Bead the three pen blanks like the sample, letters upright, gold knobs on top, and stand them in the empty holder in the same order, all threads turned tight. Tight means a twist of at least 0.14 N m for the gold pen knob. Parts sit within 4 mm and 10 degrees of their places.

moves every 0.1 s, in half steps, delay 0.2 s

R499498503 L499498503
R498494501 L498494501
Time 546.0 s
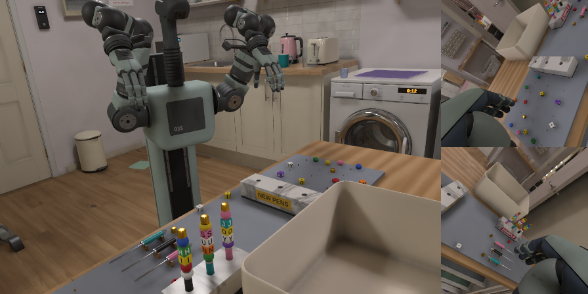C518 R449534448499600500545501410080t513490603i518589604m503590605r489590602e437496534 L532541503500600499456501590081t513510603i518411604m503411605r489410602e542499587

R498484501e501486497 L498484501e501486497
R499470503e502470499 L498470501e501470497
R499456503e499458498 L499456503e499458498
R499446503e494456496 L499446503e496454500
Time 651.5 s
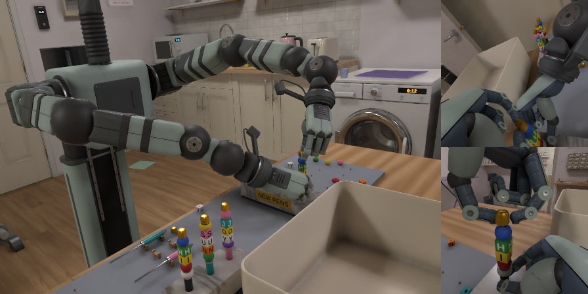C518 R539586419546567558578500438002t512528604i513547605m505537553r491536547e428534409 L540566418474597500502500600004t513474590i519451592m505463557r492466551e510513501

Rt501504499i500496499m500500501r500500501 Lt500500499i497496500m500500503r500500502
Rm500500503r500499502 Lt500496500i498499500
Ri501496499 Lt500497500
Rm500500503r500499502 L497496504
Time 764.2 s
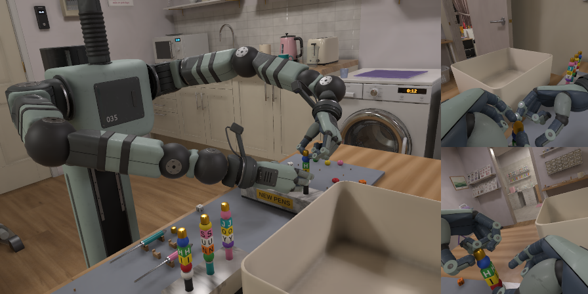C518 R537575418566537565570500429018t513518604i513561606m505537562r492534555e418541402 L541567421433571476467500594009t515476591i515446592m506463562r492466555e519522512

L495498504500434500500t500497500i500505500
L494498505502426499500t500497500i500505500
R498498501 L495500503502424499500t500500499i500502499
R505500506 L494500501501424497500t500496497i501505496m500501498r500500498
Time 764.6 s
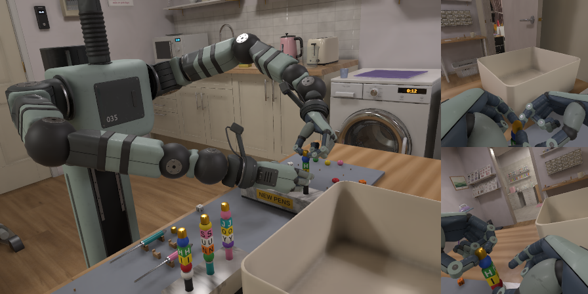C518 R537575418566537565570500429018t513518604i513561606m505537562r492534555e418541402 L541567421444570455437500578004t515474591i515451592m506463562r492466555e520512523

R511500513 L494500501501428497500t501492495i502508494m500500497
R512500516 L494498501499442498500t502491496r500500497
R511498514t500501500i500497499 L496498500500460500500t502490497i502509496m500500497
R507498510t500504500i500494499 L496498500500478500500t502491497m500500497r500500498
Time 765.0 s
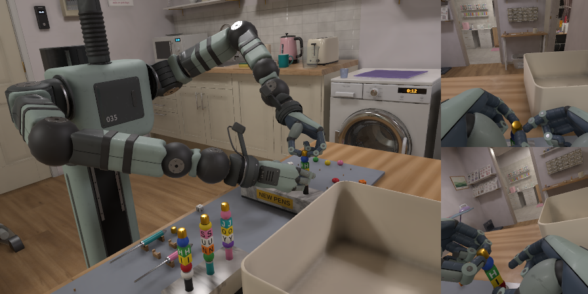C518 R538575419566537565570500429018t513518604i513561606m505537562r492534555e419542403 L541567421476571433406500534003t514473590i516453591m506463561r492466554e517504524

Ri500494500 Lr500500498
Rt500504500 Li500510494m500500497r500500498
Rt500504500i500496500
Rt500499500i500495500 Lm500500498r500500498
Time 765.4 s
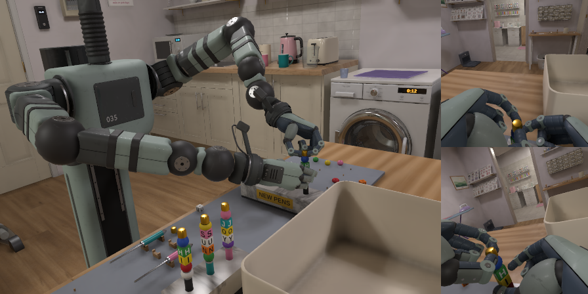C518 R540575421566537565570500429014t513520604i513557605m505537562r492534555e421542404 L541567421489570430401500515001t515472590i518453592m506463557r492466552e515502520

Ri500495500 Lm500500498r500499498
Ri501495500
Ri501495500
Ri501495500 Lm500499498r500499499
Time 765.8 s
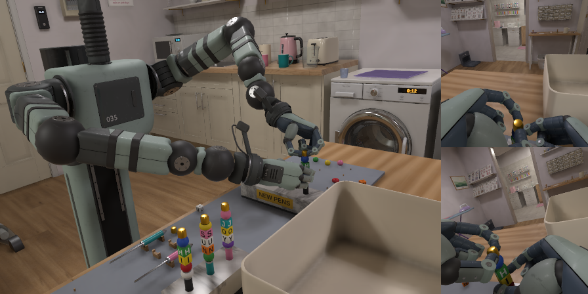C518 R540575421566537565570500429011t513521604i513552605m505537562r492534555e421542404 L541567420489570430401500515001t515472590i521453592m506463555r492466549e515502520

Rt500504500i500496499
Rt501510498i501491496m500500498r500500498
Rt501513497i502489495m500500497
Ri502489495r500500497 Lt502491496i497510493r500499499
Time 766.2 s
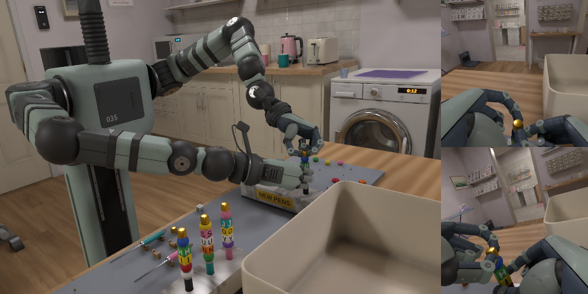C518 R540575421566537565570500429010t513520604i514549606m505537562r492534555e421542404 L541567420489570430401500515002t515472590i521454592m506462553r492465548e515502520

Rt500513497i502488496m500500497 Lt502493497i497509493
Rt500509498i501491497m500500497r500500498 Lt500498499i499503499
Rt501507499i501494499r500500498 Lt500500499i505500501r500501501
Ri501494498m500500497r500500498 Li505499501r500501501
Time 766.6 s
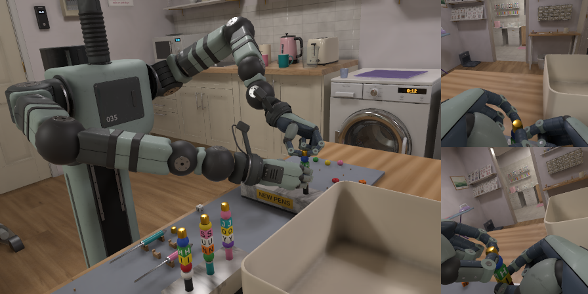C518 R540575421566538565570500429005t513523604i514546605m505537559r492534553e421542404 L541567420489570430401500515003t515473590i516454591m506462552r492464547e515502520

Rr500500498 Lt500501500i503499500
Rm500500498r500500498 Lt500501500i501499499
Rm500500498r500501498 Lt500503500i500495499m500501503r500501502
Lt499507501i496490499m500502506r500501504
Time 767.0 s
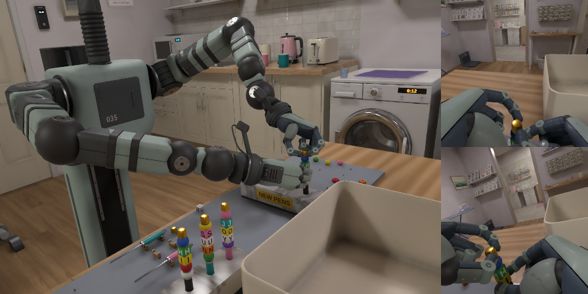C518 R540575421566537565570500429006t513523604i514547605m505537556r492534550e421542404 L541567420489570430401500515004t515474590i521452593m506462552r492465548e515502520

L498498501t498507501i495489500m500501507r500501505
Lt499504500i495493500m500501506r500501505
Rm500500499r500501499 Lt499500500m500500504
L498498501i498500500m500500503r500500502
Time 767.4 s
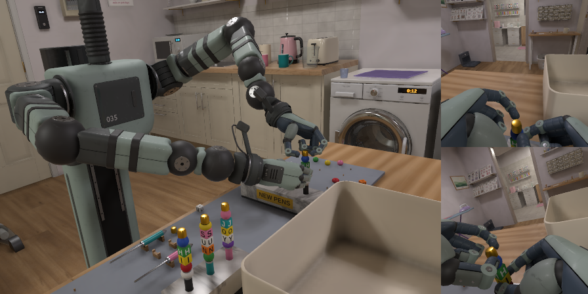C518 R540575421566538565570500429006t513524604i514547605m505537554r492535548e421542404 L541567420489570430401500515014t515480591i518444592m506464557r492466551e515502520

L498498501500498500500t500499500i498500500r500500501
L498498501500494500500r500500501
L496496502500486500500
L495496503502476499500
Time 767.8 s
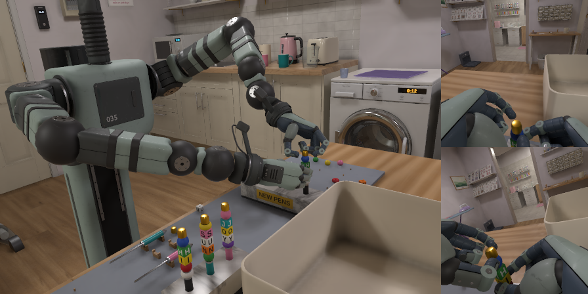C518 R540575421566538565570500429006t513524604i514547605m505537554r492535548e421542404 L541567420489570430401500515015t514480591i515441592m506464562r492466555e515502519

L494496501501466497500t500498500i500502500
L496498500499462498500i500502499
L496500500500464500500t501495498i501505498m500500498r500500498
L496500502500472500500t500501500i500501500m499500500r500499500
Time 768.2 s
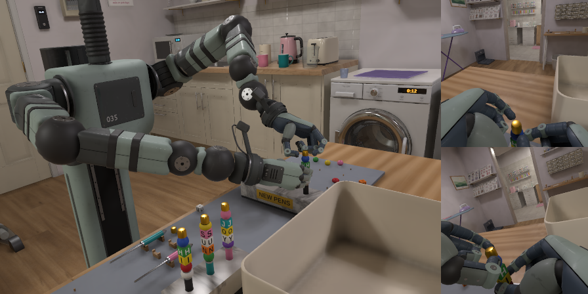C518 R540575421566538565570500429006t513524604i514547605m505537553r492535548e421542404 L541566421501570429400500498015t514480591i514441592m506464562r492466555e511500513

L496498502500480500500t500497499i500503499m500500499r500500499
Lt500502501i500499501m500500501r500500501
L497498504500496500500t500500501
hold
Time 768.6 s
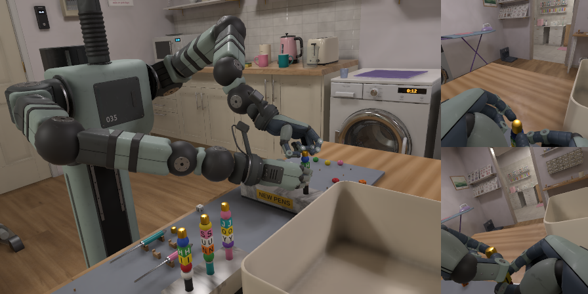C518 R540575421566537565570500429006t513524604i514547605m505537553r492535548e421542404 L541567420516570431403500477011t514478590i514444591m505464561r492466555e507501505

L498500501
Rt501509498i501492497
Rt502515495i503486494 L501498502
Rt502519494i503482492 L502498504t500498499i500501500
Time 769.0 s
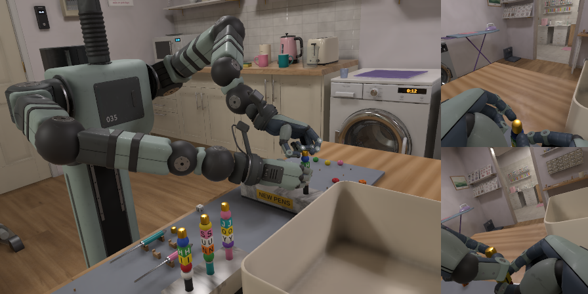C518 R540575421566537565570500429006t513524604i514547605m505537553r492535548e421542404 L541567421517570431403500476011t514478591i515444591m505464562r492466555e506501504

Rt502519493i503481491 Lt500495499i500505500
L500498504
Rt502522492i502477489r500501499 Li500505500
Rt502517494i502481491m500501499 Lt500501500i500505500
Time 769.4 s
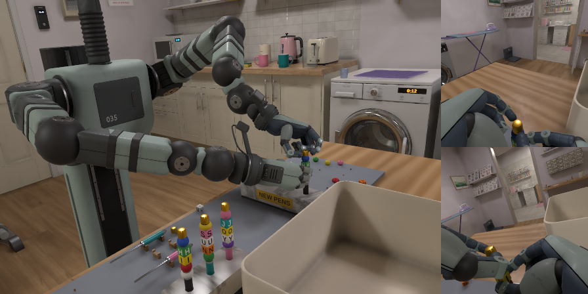C518 R540576421566538565570500429004t513525604i516547605m505537553r492535548e421542404 L542567421517570431403500476009t514476590i515445591m505464562r492466555e506501504

L498498501t500503500i500505500
Li500505500
Li500505500
Lt501496499i501504498
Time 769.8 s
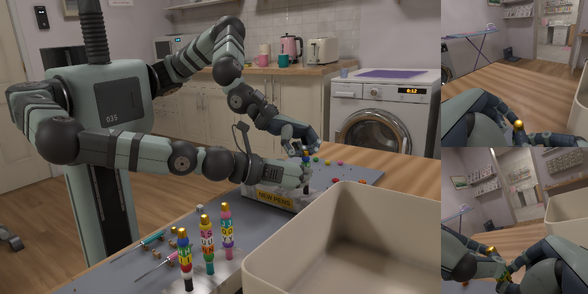C518 R540575421566537565570500429004t512526604i514547605m505538553r492536547e421542404 L542566421517570431403500476005t514475590i515451592m505464562r492466555e507501504

Lt502487495i503510493m500500498r500500498
Lt502485493i503511491m500500497
Lr500500497
Lt501485493i503514491m500500497
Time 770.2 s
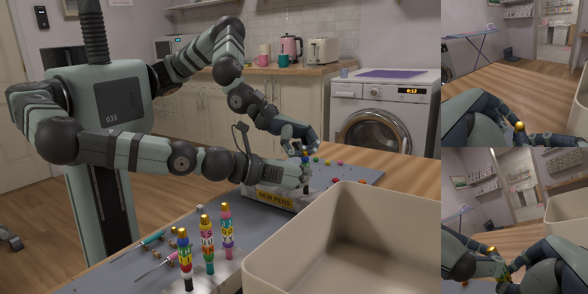C518 R540575421566537565570500429004t512526604i515547605m505538552r492536547e421542404 L542567421517570431403500476004t514475590i515454592m506464562r492466555e507501504

Lt501488495i503512493m500500497r500500498
L498498501500502500500t501489495i502511493r500500498
L500498500500514500500m500500497r500500498
L500498500500530500500r500500498
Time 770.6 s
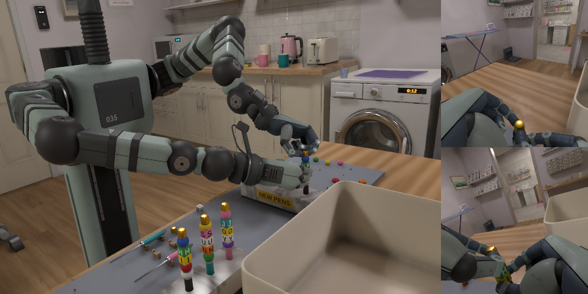C518 R540575421566537565570500429004t512526604i515547605m505538552r492536547e421542404 L542566421517570431403500476003t515474590i515454592m506464558r492466552e507501504

R499498507 L503498501500548500500t501488494i502512492m500500497r500500498
Rt503518494 L503498501500560500500t501485492i502514490r500499498
Rt504522492i504477489 L500498500500566500500t501483491i502516489m500499498e541524571
Rt505526489i505473485 L498498496498568501500t501480489i504517488r500499499
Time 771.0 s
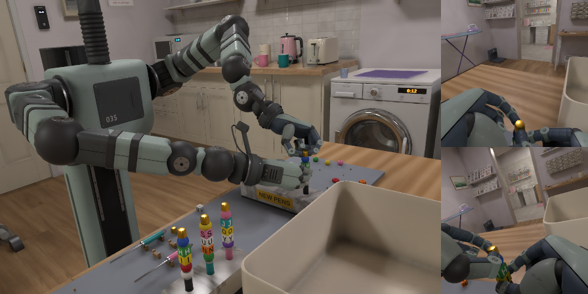C518 R540575420566537565570500429004t513526604i514547605m505538552r492536547e421542404 L541567420503571429400500496003t515474590i517454592m506464555r492466550e511500513

R500498504t505529486i506470482 L497498495498568501500t501478487i504519486r500499499
Rt505533483i507467479 L496496495497568499500t501476484i505520484
Rt505536480i508465476 L496496495497568499500r500499499
Rt506538478i509464474 L496496495498568501500i505521483
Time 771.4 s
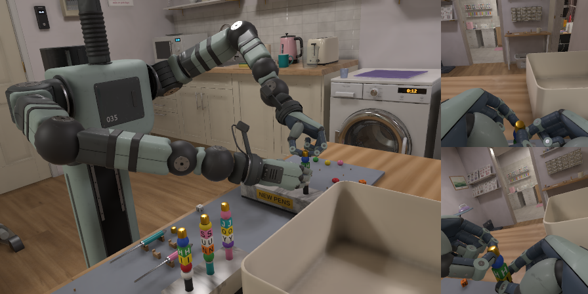C518 R540575421566538565570500429004t513525604i514546605m505538552r492536547e421542404 L541567420470571436409500542003t516474591i516454591m506463553r492465548e518505525

R501498506 L494498496500568500500
L494496496500566500500
L492496497500554500500
L490498498500542500500t500476481i505520484
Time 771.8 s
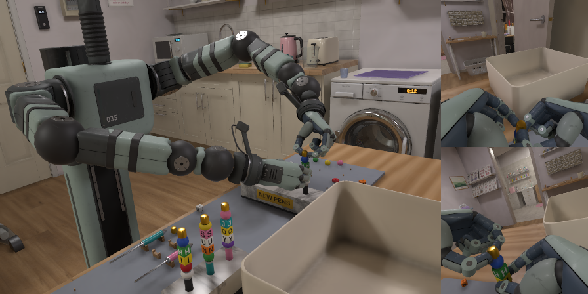C518 R540575421566538565570500429004t513525604i514546605m505538552r492536547e421542404 L541567420444571457440501580003t517474592i516454591m506463553r492464547e520513522

L490496498500524500500
Ri508466475 Lt499480487i503516489
L491496500t499492496i501506497
Lt500501500i500500501
